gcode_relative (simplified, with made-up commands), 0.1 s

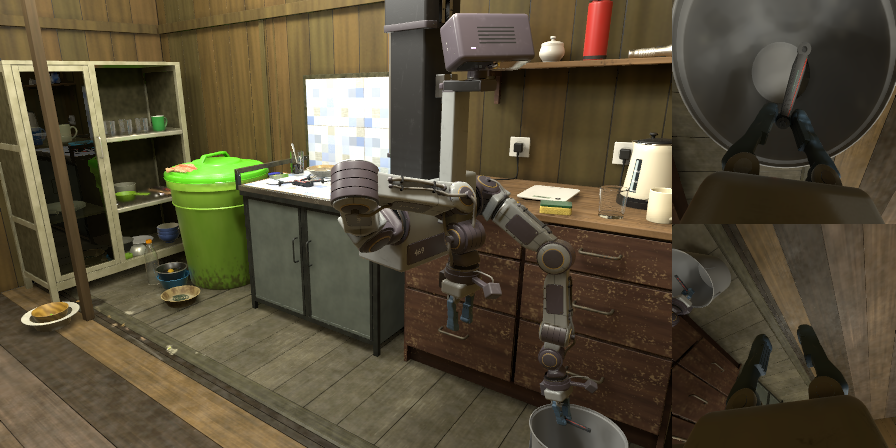R 290 -209 728, 0 0 -100, 1 -100 0, 30. L 342 225 290, 28 0 -96, 0 -100 0, 14. Base. Camera 809 -965 1200, -73 62 -28, 65 76 -3

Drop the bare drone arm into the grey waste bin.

T2 G91 G1 X0.0 Y0.3 Z-0.1 A-0.1 B-0.2 C0.0 S0.0
